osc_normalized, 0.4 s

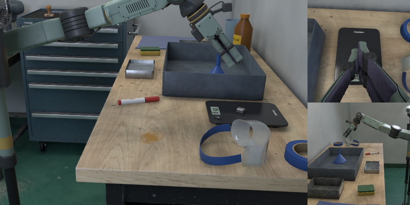R 130 -821 176, -3 -66 -75, -100 -1 5, 0. Camera -896 -634 439, 93 3 -37, 4 -100 3

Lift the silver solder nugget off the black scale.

[0.004, -0.015, -0.141, -0.001, -0.002, -0.182, 0.33]
